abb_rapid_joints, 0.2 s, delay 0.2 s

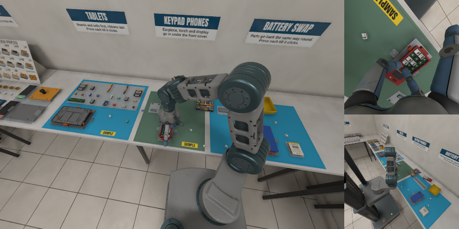R joints 29 -87 20 111 0 49 -29, 398 227 56, 0 0 -100, 5 100 0, 6, tips 0 -13 157, 124 0 138, 0 13 157, -124 0 138. Torso joints 580. Base. Camera 13 171 692, 59 6 -81, 11 -99 0
MoveAbsJ [29.2,-87.0,19.7,110.9,-0.1,49.4,-29.4], vmax, fine, tool0;
g_MoveTo 6.5;
Set_thumb [0.0,-12.8,157.5];
Set_index [123.6,0.0,138.2];
Set_middle [0.0,12.6,157.3];
Set_ring [-124.3,0.0,137.9];
Set_torso [579.7];
Set_base [0.0,0.0,0.0];

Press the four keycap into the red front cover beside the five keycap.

MoveAbsJ [31.6,-87.1,15.6,112.9,0.0,51.4,-23.8], vmax, fine, tool0;
g_MoveTo 14.4;
Set_thumb [0.0,-16.8,157.5];
Set_index [123.8,0.0,137.9];
Set_middle [0.0,16.6,157.3];
Set_ring [-124.0,0.0,138.4];
